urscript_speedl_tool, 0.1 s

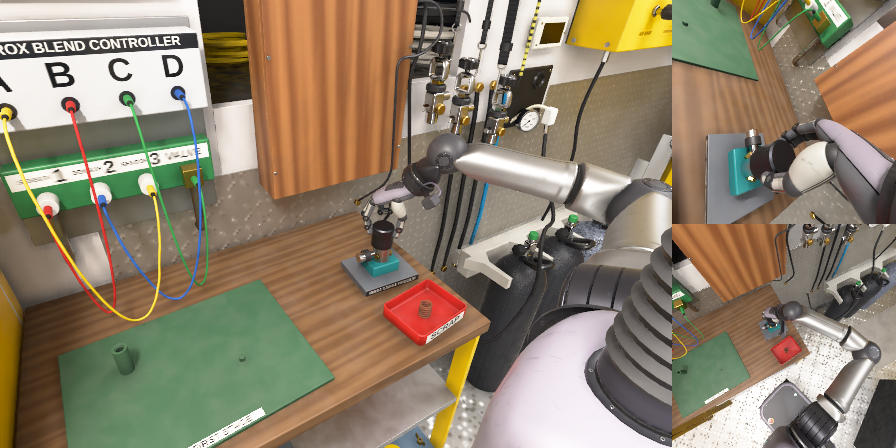R 108 440 664, 2 100 -1, -91 2 41, 37, tips 12 15 104, 20 65 105, 5 65 105, -8 34 49. Base. Camera 553, 1 54 84, 100 -3 0

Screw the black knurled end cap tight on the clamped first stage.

speedl(in_tool([0.000, 0.000, 0.000, 0.04, -0.02, 2.03]), a=5)
rq_move(185)
set_thumb([0.000, 0.000, 0.000])
set_index([0.000, 0.000, 0.000])
set_middle([0.000, 0.000, 0.000])
set_ring([0.000, 0.000, 0.000])
set_base([0.000, 0.000, 0.00])
